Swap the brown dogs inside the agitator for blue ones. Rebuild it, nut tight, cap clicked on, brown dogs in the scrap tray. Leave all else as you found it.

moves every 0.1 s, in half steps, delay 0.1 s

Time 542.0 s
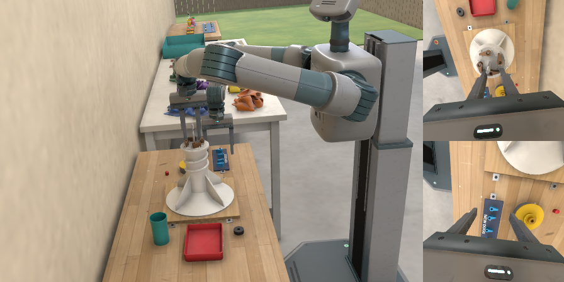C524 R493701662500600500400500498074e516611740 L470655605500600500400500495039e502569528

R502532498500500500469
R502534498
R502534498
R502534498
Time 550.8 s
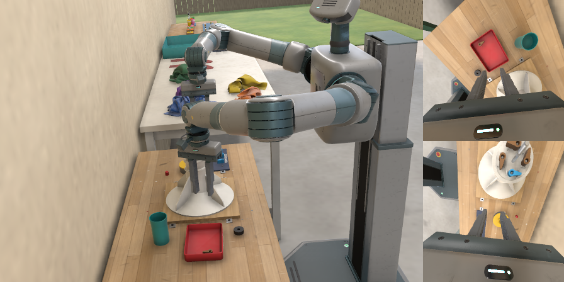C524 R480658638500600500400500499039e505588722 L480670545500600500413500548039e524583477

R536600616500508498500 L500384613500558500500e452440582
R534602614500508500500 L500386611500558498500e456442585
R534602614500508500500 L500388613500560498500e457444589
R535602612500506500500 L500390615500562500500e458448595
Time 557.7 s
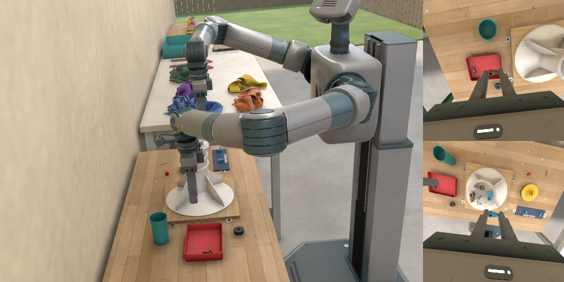C524 R480644605501600500495500600031e497573686 L471685536501600500496500600031e526601472

R498532471 L494594424
R499524490 L494574441
L497548461
L499526480
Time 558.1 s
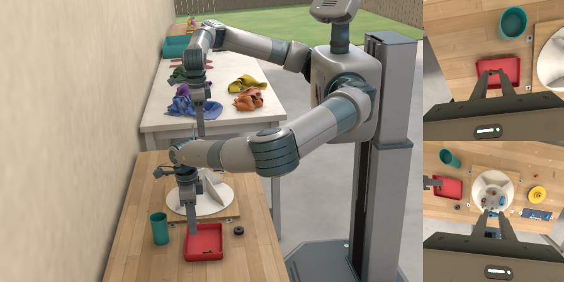C524 R479649599501600500495500600031e495576683 L469701523501600500496500600031e529609468

hold
hold
hold
hold
hold
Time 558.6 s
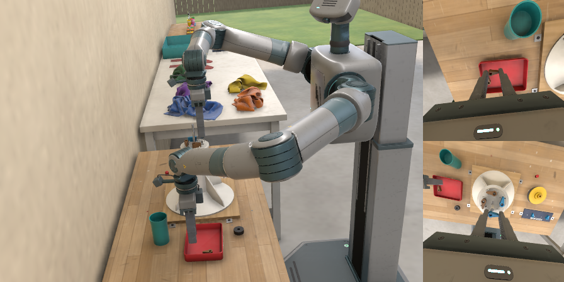C524 R479649599500600500495500600031e495576683 L469703521500600500496500600031e530609467

hold
R503500507 L501496506
hold
hold
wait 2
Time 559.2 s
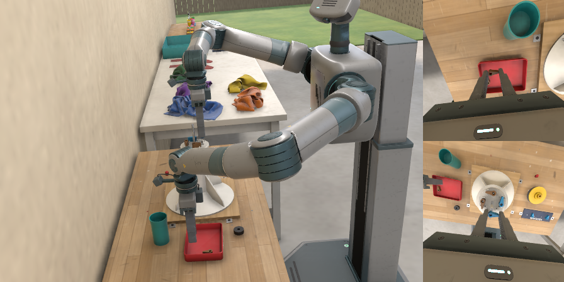C524 R479650600500600500495500600031e495576683 L469703522500600500496500600031e530609468

R500500502 L502500500
R500502502 L502504500
R500508502 L502516500
R500514502 L502528502
R502518502 L502536502e489512509
R502520502e497508495 L502538502
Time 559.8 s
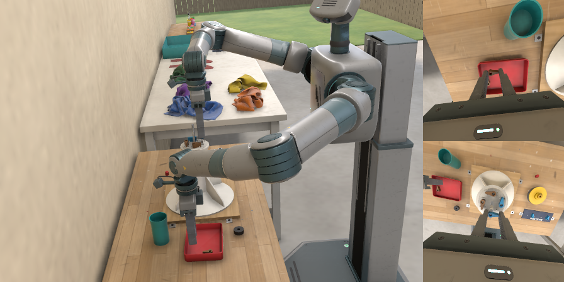C524 R479651600500600500495500600031e495578683 L469707522500600500496500600031e529611468

R502520502 L502536502
R502516502 L502534502
R504512503 L502524502
hold
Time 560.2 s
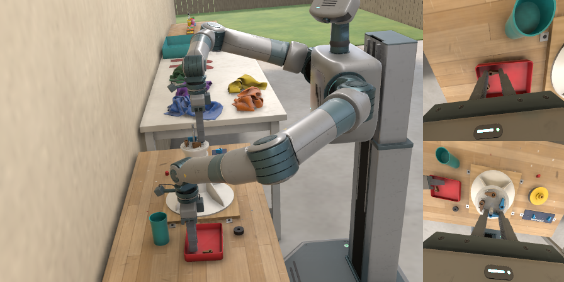C524 R479654600500600500495500600031e495578683 L469712522500600500496500600031e528612469

L502502500
hold
hold
R502500502500500500508 L502498502500500500508
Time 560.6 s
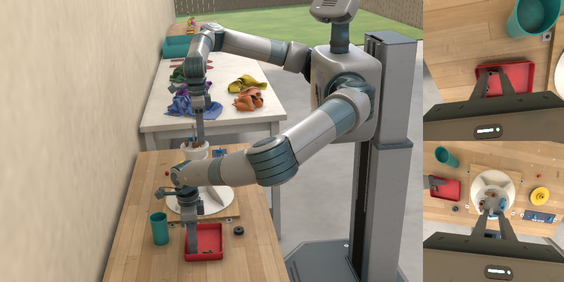C524 R479655600500600500495500600031e495578683 L469714522500600500496500600031e528613469

hold
hold
R502498502
R502486502 L502488502
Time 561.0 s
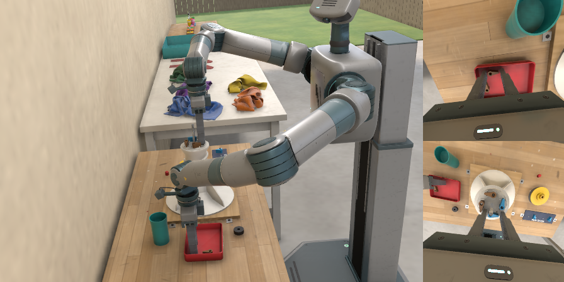C524 R479655600500600500495500600039e495579683 L469714522500600500496500600039e528613469

R502468502 L502470500
R503452510 L501446504500502500500
R507444525 L503426510500508500500
R509454554 L504410527500522500500
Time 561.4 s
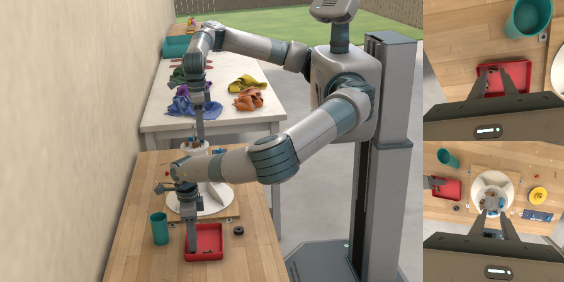C524 R479649601500600500495500600039e496575684 L469707522500600500497500600039e529610468

R512474587500498500500 L505398547500540500500
R514498613500490500500 L504390569500558500500
R515512623500478500500 L506386586498572500500
R517530626500462500500 L507384594498580500500e462446541
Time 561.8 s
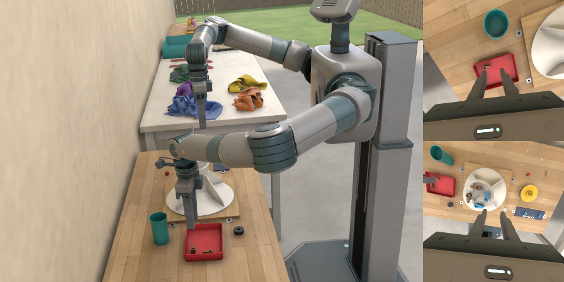C524 R481647617500600500490500599039e500575701 L470689532500600500527500596039e526603471

R517550624502450500500 L509384596500586500500e459442549
R517570624502442500500 L508384598500586498500e458438555
R517582626502438500500 L508386598500588498500
R517588626500436498500e545566609 L508386600500586500500
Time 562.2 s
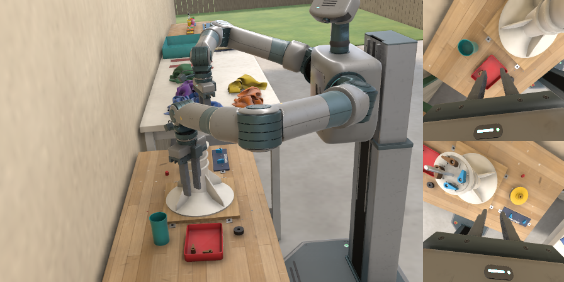C524 R484658638500600500459500591039e506585720 L471670548500600500571500571039e520592479

R517588626500436498500 L510388600500586500500
R517588624500438500500 L509396594500582500500
R519590624500438500500 L508410586500576498500
R517590624500438500500 L509432582500564498500
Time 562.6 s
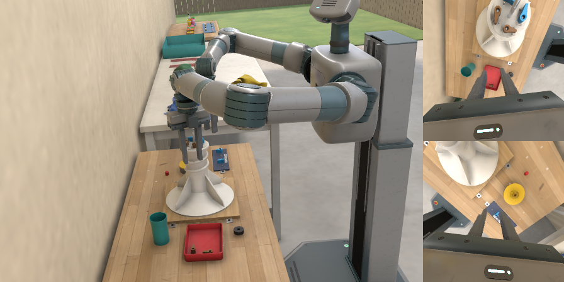C524 R486673660500600500428500570039e516596739 L472652565500600500596500529039e514584490

R517590624502436500500 L508454586500550500500e464474568
R517590624502436500500 L509474592500534500500e464480572
R517590622502438500500e581544572 L508486602e460484583
R516590613500442500500e576540561 L509498594500508500500e463494576
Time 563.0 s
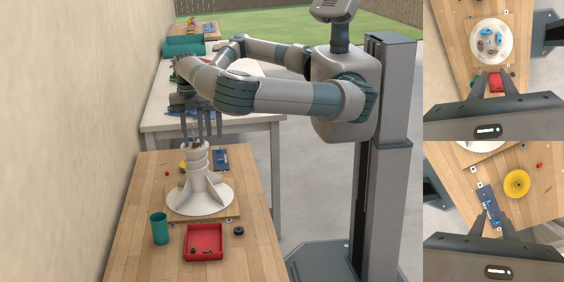C524 R489689681500600500408500539039e531606753 L474646580500600500600500505039e508579502

R512586599500450502500e566534550 L506514572e470506558
R511578576500460502500 L504522541e481512534
R507564549502472500500 L504518517502500500500
R504546527502484500500 L501508504
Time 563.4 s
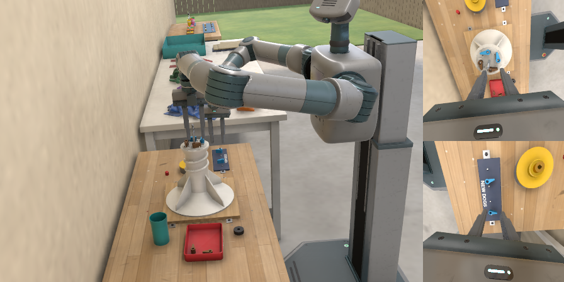C524 R491703696500600499401500514039e541611761 L475649590500600499600500504039e504580510

R503526510
hold
R502502500
hold
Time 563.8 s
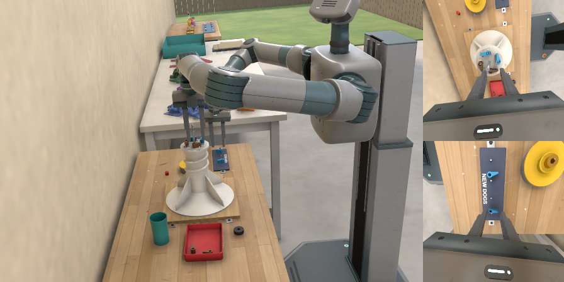C524 R491707697500600500401500511039e541613761 L474649590500600500600500504039e504580510

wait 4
R501496494 L503500494
L503500492
hold
hold
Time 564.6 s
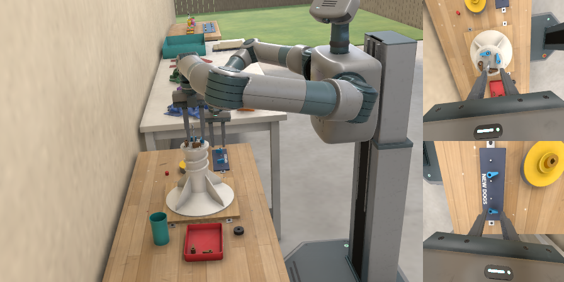C524 R491707697500600500401500511039e541613761 L475649590500600500600500504039e504580510

R502498498
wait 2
R504500499500498500500 L502500498
R504504499 L502504498
R504514499 L504512499
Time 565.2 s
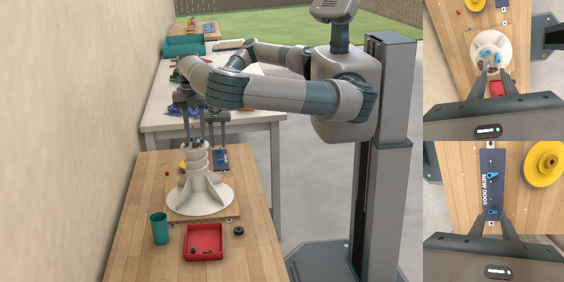C524 R492707697500600500401500510039e541613761 L475649590500600500600500504039e504580510

R502522498 L504522499
R502528498 L502526498
R502526498 L500526498
R504518499 L500518498
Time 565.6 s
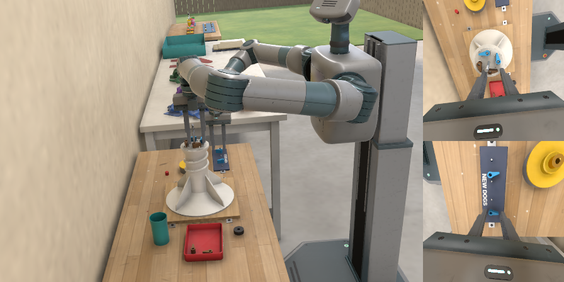C524 R492711697500600500401500510039e540615760 L475653590500600500600500504039e503583510

R507510497 L498510498
hold
hold
hold
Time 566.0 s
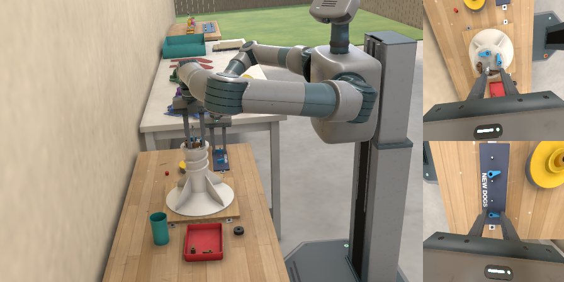C524 R492713696500600500401500510039e540616760 L474655590500600500600500504039e503584510

R502496498500500500490 L502500498500500500490
hold
hold
hold
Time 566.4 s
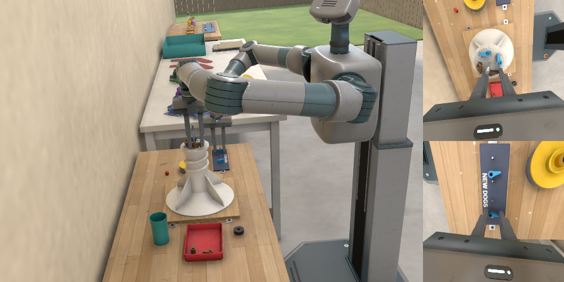C524 R492713696500600500401500510031e540615760 L474655590500600500600500504031e503584510

R500494500 L502496498
R500478500 L502478498
R500456498 L502458498
R503430496 L503434496e510464501
R503412492500506500500 L504422488e514456498
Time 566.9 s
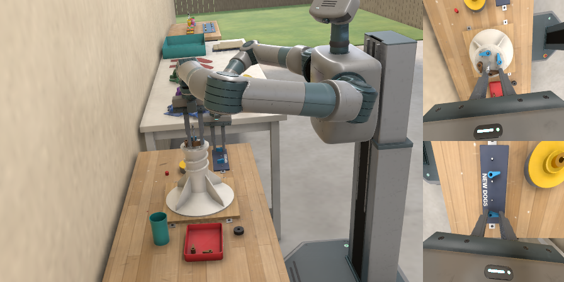C524 R492710696500600500401500510031e541614760 L474653590500600500600500504031e503583510

R498402471500522500500 L507436465
R493400449500540500500e467458477 L511464439
R489402418502562500500e439452457 L515498409
R486400397502580500500 L515522393
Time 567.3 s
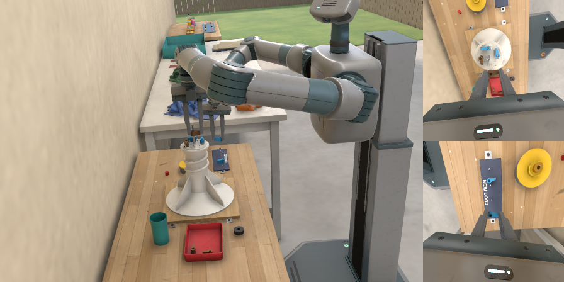C524 R491693691500600499403500525031e538606758 L475642584500600500600500504031e508578503

R485400381500594500500 L517544397
R483400376500600500500 L517562411e530540428
R483400374500602500500 L515590425e525550437
R483400374500602498500 L512612429e525560441
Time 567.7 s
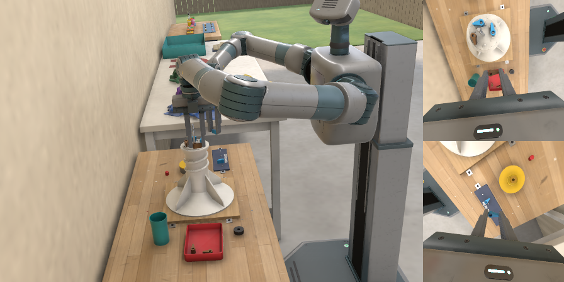C524 R488676672500600500430500571031e523596746 L477650567500600500600500504031e514584489

R484400372498604500500 L512632427
R484400372498604500500 L512638427
R484398372500604500500 L514640427
R484398372500602500500 L514640431
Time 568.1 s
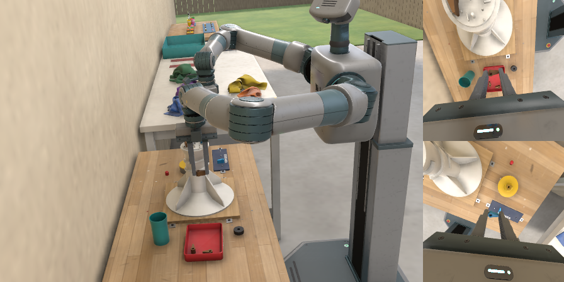C524 R484659650500600500484500599031e510584728 L478672555501600500600499504031e519597479

R484400372500604500500e461416377 L513634433e530570462
R484402372500604500500 L513622439
R484406370500606502500 L511598451
R483414366500608502500 L509574465
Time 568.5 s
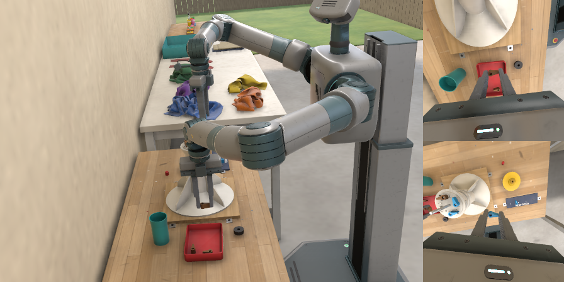C524 R481642628501600501543499590031e504569706 L480695543501600500600499504031e524609473

R483426364500612502500 L505544480
R483442366498610502500 L501522492
R483462378498602502500
R487482395498588502500
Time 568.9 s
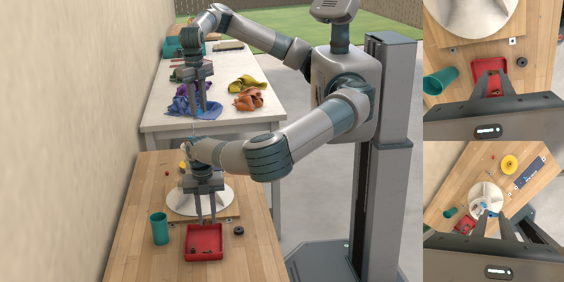C524 R477630605500600501589499546031e503559683 L480703540500600500600500504031e525612471

R489510422498568500500
R494536445498548502500
R496568471500528500500
R500590488
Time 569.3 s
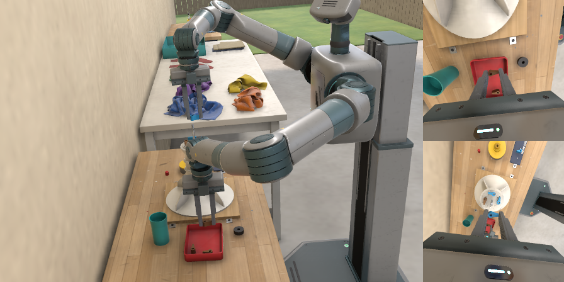C524 R475633591500600500600500508031e502559671 L480703540500600500600500504031e525612472

R502592498
R502578502
R502548502
R502524502
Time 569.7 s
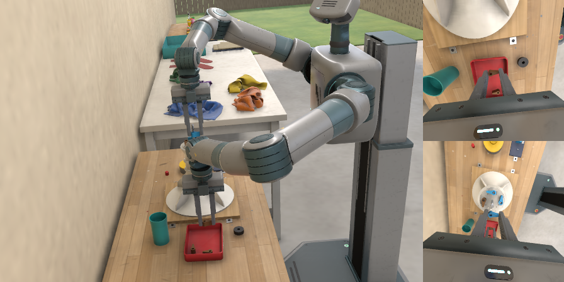C524 R474648590501600501600499505031e499565670 L480703540500600500600500504031e525612472

hold
R504500503
hold
hold
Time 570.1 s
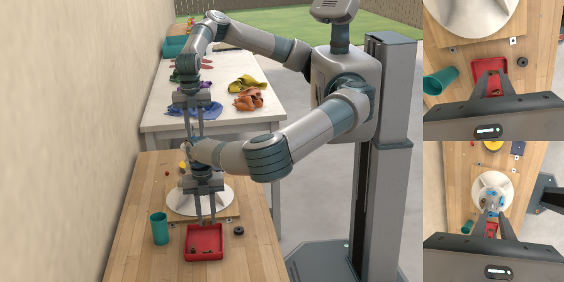C524 R474650590501600500600499505031e499566670 L480703540500600500600500504031e525612472

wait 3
R503498507 L503496505
hold
hold
R501498504 L501498504
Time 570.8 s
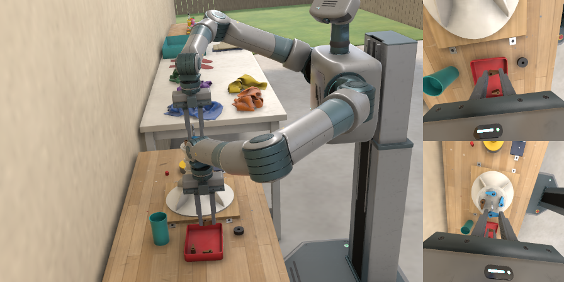C524 R475650591501600500600499505031e499566670 L480703540500600500600500504031e525612472

hold
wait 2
R502500502 L502500500
R502504502 L502504500
R502510502 L502516500
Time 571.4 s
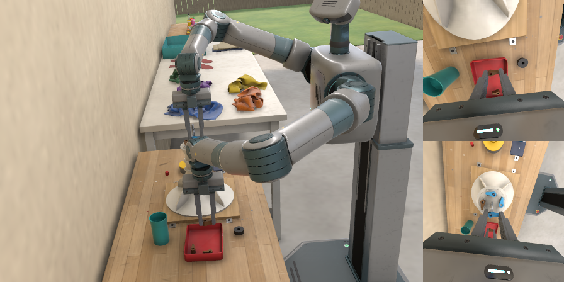C524 R474650591501600500600499505031e499566671 L480704540500600500600500504031e525612472

R502514502 L502526502
R502518502 L502536502
R502518502498500502500 L502538502
R502518502 L502538502
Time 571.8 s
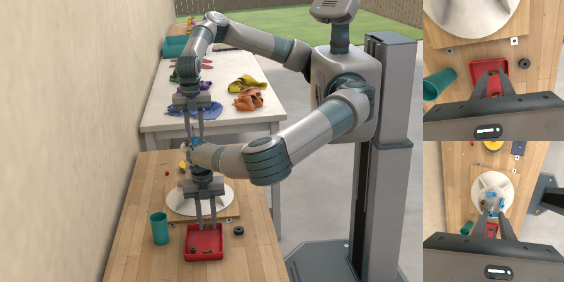C524 R474653591500600500600500505031e498567671 L480709540500600500600500504031e524615472

R502516502 L502536500
R502512502500500500500 L502524500
hold
hold
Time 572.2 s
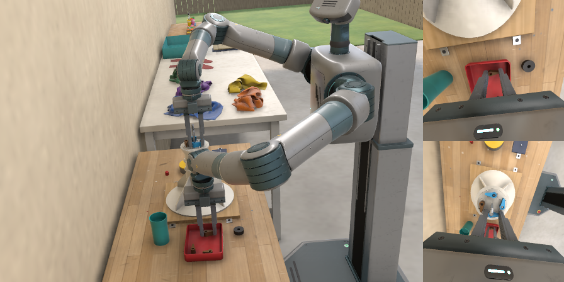C524 R474655591500600500600500505031e497569671 L480714540500600500600500504031e524618473

L502498502
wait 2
R504498503500500500508 L502498502500500500508
Le495492503
hold
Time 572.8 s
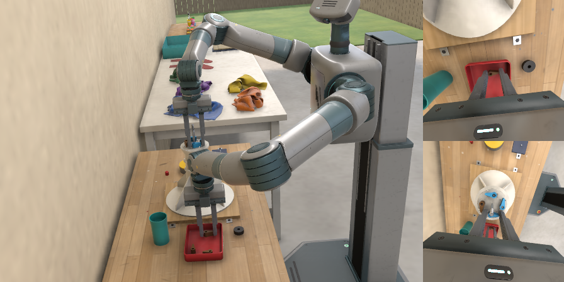C524 R474655591500600500600500505039e497569671 L480714540500600500600500504039e524618473

R502498502
R502488502
R502470502
R502442502 L502488502
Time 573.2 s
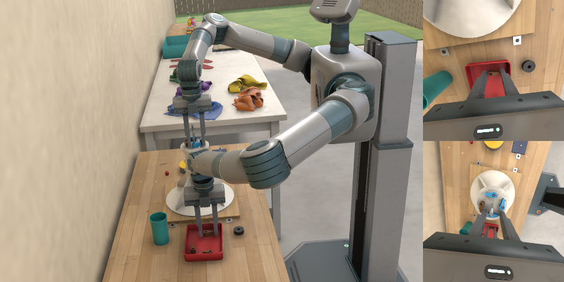C524 R474654591500600500600500505039e498568671 L480714540500600500600500504039e524617473

R502416502 L502468502
R504400503 L499442504500498502500
R503396507 L499416510500492502500
R509410523 L495392523500482500500
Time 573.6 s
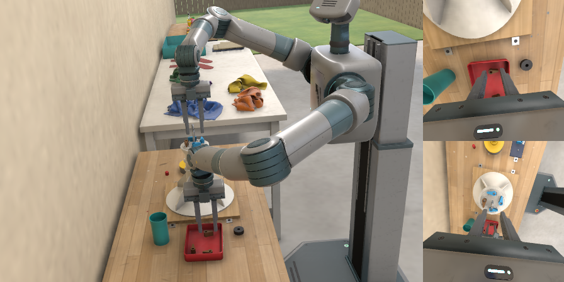C524 R474641591500600500600500505039e500563671 L480708540500600500600500505039e524615473

R513436550500498500500 L490374541500468500500
R519470583500496500500 L484364556500456498500e469430534
R525502613500494500500 L482360568498448500500
R528534627500494500500 L482358572498444500500
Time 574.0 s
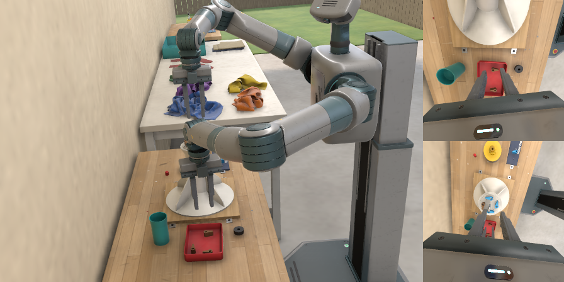C524 R477632602500600500600500507039e505556683 L478685548500600500596500528039e521602477

R530562629500494500500 L481358574500442500500
R531584622e510538613 L480358572500440500500
R528600613500496498500e508548602 L479360574500440498500
R527610607500496498500 L479362578500438498500
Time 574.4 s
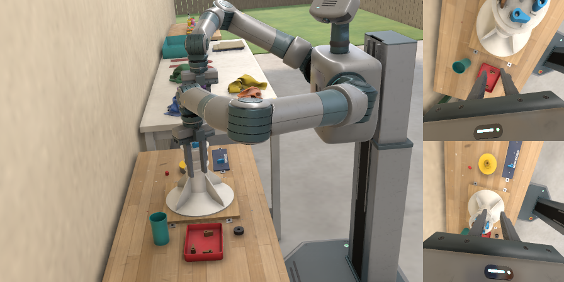C524 R482644623500600499600500510039e507562704 L474661561500600500581500559039e515589486

R526614603500494498500 L478364582500436500500e470414581
R526616601 L475372589500428500500e471414593
R524616598502496500500 L474384597500420500500e471416603
R526616599502496500500 L471408603500416500500
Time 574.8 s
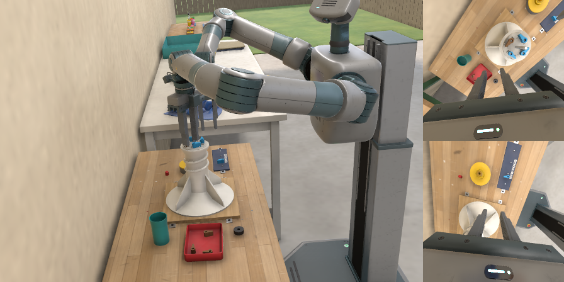C524 R486665641500600500599500512039e509573719 L470639576500600500550500587039e510574501

R524616598 L471438603500416502500
R524616598500496500500 L475474589500426502500
R524618598500496500500e530578575 L480506572500440502500
R524614590500494500500e531572567 L487540547502460500500
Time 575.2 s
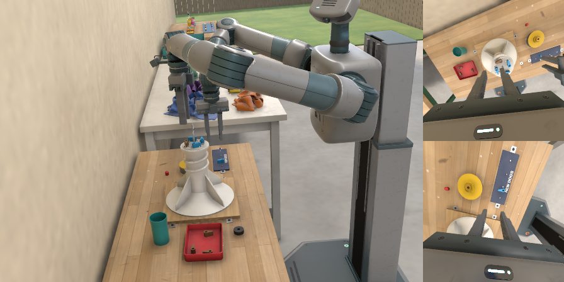C524 R490685658500600500599500515039e514586733 L466632592500600499507501600039e506567517

R521610580e530582561 L495572523502478500500
R517598563e527584552 L499586506
R512580542e519574537 L502582498
R507556525e509548520 L503560496
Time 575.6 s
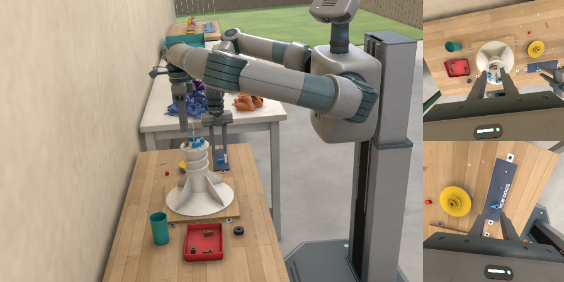C524 R493703670501600499599499517039e519599742 L465645595500600500497500600039e503573519

R505530511 L503534496
L502512498
hold
hold
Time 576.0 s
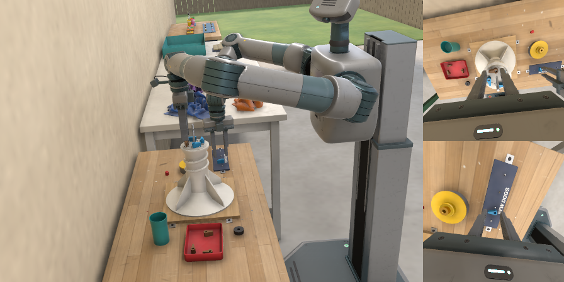C524 R494707671500600500599500517039e519602743 L465649595500600500497500600039e502575519

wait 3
R501498496 L503498494
R501498494
hold
hold
